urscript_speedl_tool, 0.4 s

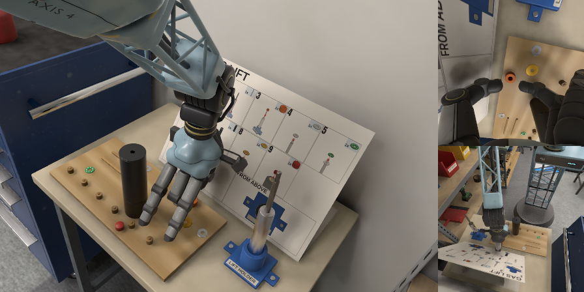R 9 582 515, 0 100 1, -53 0 -85, 29, tips 0 -28 158, 30 123 158, 0 25 160, -30 125 156. Camera 1393, 7 65 76, 99 -11 0

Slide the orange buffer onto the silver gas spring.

speedl(in_tool([-0.005, 0.002, 0.026, 0.00, 0.00, 0.02]), a=5)
rq_move(207)
set_thumb([0.000, 0.000, 0.000])
set_index([0.000, 0.000, 0.000])
set_middle([0.000, 0.000, 0.000])
set_ring([0.000, 0.000, 0.000])
